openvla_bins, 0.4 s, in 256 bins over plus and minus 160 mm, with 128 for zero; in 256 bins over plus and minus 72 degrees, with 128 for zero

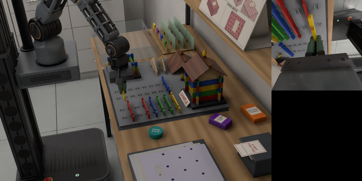R -55 -6 1484, 8 85 52, -98 16 -12, 5. Base. Camera 890, -7 -84 -53

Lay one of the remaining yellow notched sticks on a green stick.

136 75 194 128 128 128 1 128 128 128
